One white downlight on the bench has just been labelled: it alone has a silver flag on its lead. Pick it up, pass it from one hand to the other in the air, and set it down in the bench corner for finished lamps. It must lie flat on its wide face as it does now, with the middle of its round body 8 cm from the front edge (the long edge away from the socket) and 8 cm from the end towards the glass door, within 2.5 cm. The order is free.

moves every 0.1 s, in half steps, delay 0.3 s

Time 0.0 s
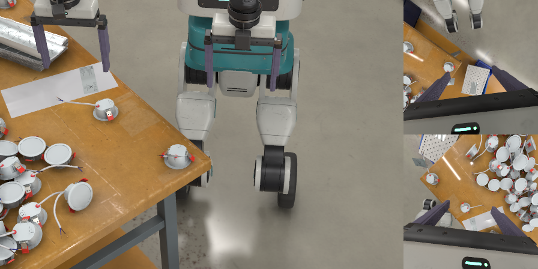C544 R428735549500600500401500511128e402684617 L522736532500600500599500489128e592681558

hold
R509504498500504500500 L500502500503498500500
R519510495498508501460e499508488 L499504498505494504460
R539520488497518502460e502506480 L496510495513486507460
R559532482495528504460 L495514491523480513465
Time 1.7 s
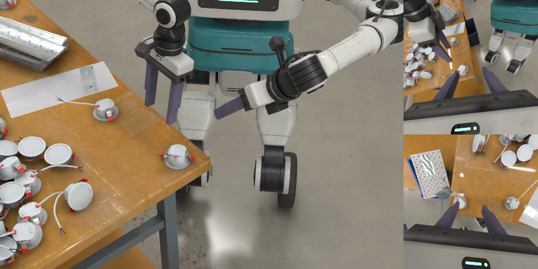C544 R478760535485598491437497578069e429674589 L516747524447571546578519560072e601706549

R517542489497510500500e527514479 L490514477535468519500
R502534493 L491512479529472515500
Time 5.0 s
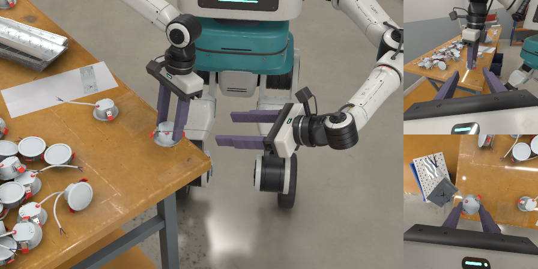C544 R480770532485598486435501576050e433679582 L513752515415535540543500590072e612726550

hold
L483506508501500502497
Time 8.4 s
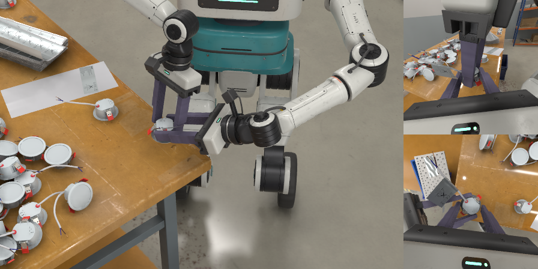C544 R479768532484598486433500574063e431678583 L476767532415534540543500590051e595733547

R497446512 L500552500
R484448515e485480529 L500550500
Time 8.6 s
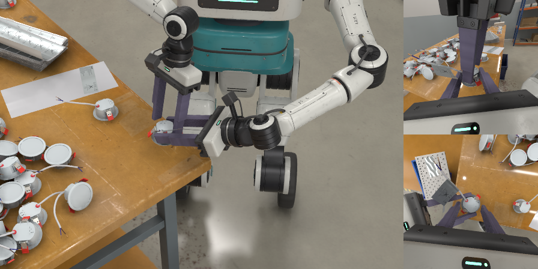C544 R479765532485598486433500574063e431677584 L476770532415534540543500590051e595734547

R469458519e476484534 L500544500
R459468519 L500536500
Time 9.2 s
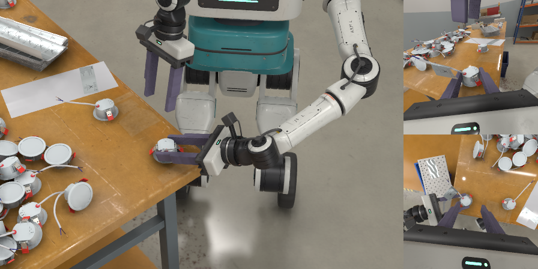C544 R474751537485598486433500574063e426673593 L476785532415534540543500590051e592743548

R482500506
hold
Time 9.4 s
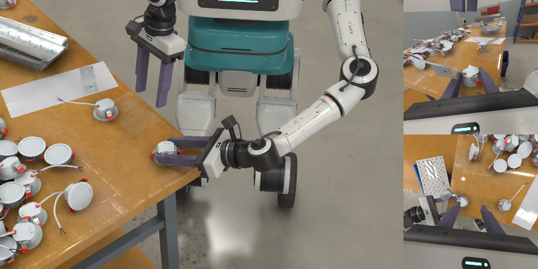C544 R469750539485598486433500574063e422674596 L476786532415534540543500590051e592744549

hold
hold
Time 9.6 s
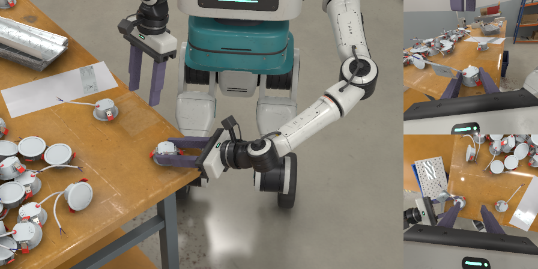C544 R465750540485598486433500574063e419675598 L476787532415534540543500590051e592744549

L500502500500500500514
hold
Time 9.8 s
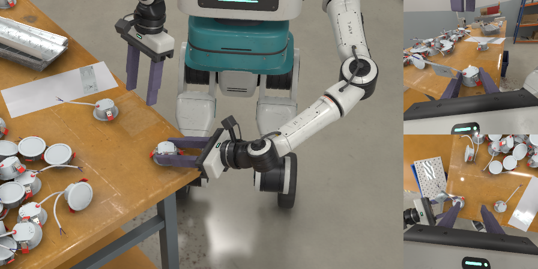C544 R464750540485598486433500574063e418675599 L476787532415534540543500590051e592744549

hold
hold
L500500500
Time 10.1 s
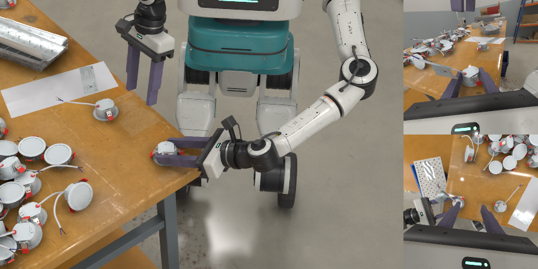C544 R464750540485598486433500574063e418675598 L476787532415534540543500590051e592744549

hold
L512492493
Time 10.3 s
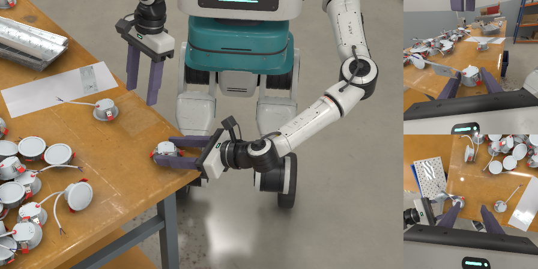C544 R465750540485598486433500574063e418675598 L476787532415534540543500590061e592744549

L533480484
L556468474
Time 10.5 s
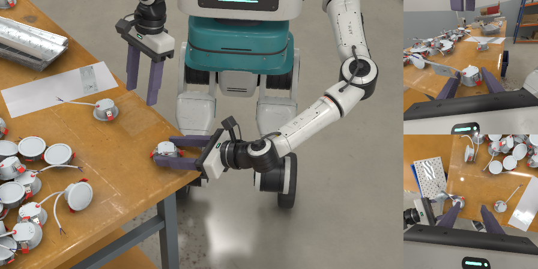C544 R465750540485598486433500574063e418675598 L476787532415534540543500590065e592744549

L574458465
L586450458e548464500
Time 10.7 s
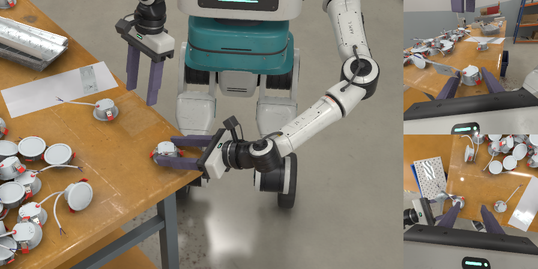C544 R464750540485598486433500574063e418675598 L477786532415534540543500590065e592744549

L591448457
L582454462
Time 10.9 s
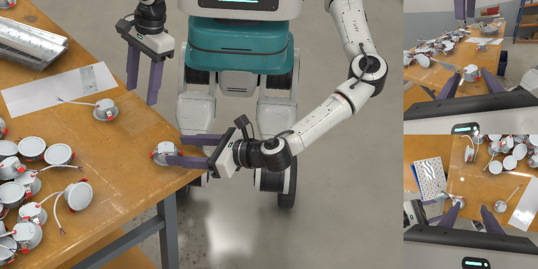C544 R465750540485598486433500574063e418675598 L483783529415534540543500590065e597742549

L563464471
L541476481
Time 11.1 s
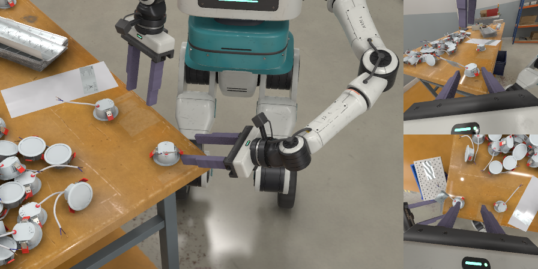C544 R465750540485598486433500574063e418675598 L495776523415534540543500590065e602739549

L518490491
hold
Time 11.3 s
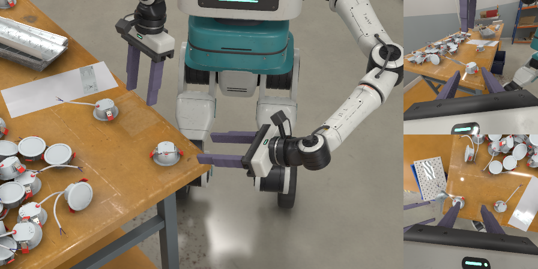C544 R465750540485598486433500574063e418675598 L504771519415534540543500590065e607735549

hold
hold
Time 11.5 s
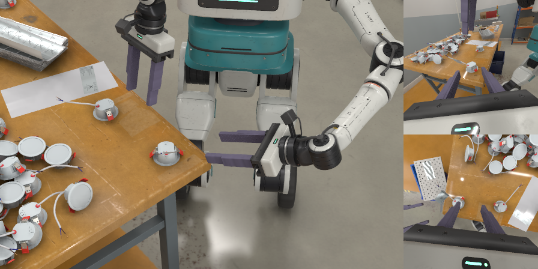C544 R465750540485598486433500574063e418675598 L507769518415534540543500590065e609734550

hold
hold
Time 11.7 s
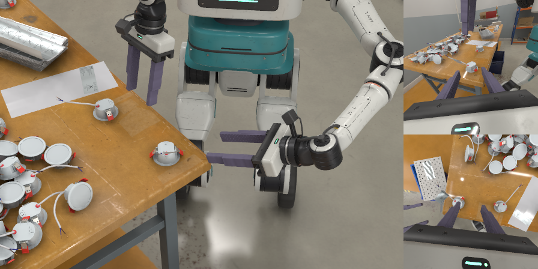C544 R465750540485598486433500574063e418675598 L507769518415534540543500590065e609734550

hold
hold
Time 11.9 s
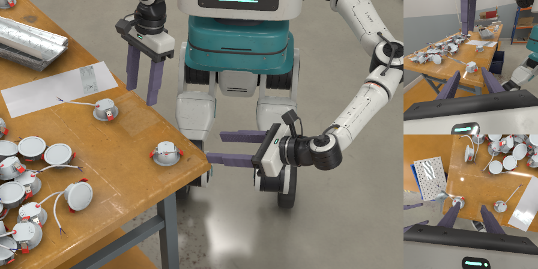C544 R465750540485598486433500574063e418675598 L507769518415534540543500590065e609734550

hold
hold
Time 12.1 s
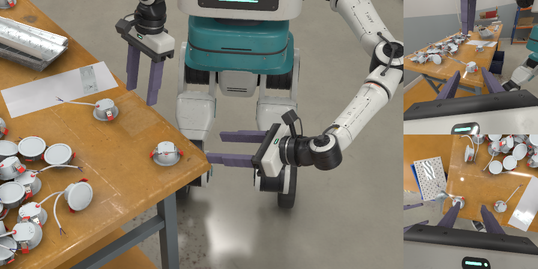C544 R465750540485598486433500574063e418675598 L507769518415534540543500590065e609734550

hold
hold
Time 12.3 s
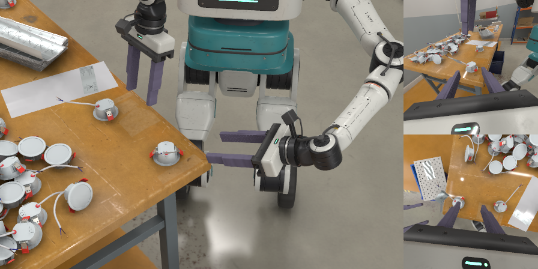C544 R465750540485598486433500574063e418675598 L507769518415534540543500590065e609734550

done
